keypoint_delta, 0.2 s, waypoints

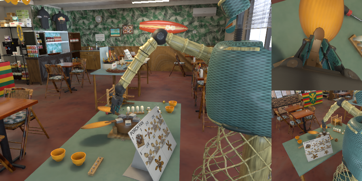R -187 603 1518, -27 91 31, 76 0 65, 27. Base. Camera 1491, -1 27 96, 100 2 0

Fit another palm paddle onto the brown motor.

R508499492520499519479499484
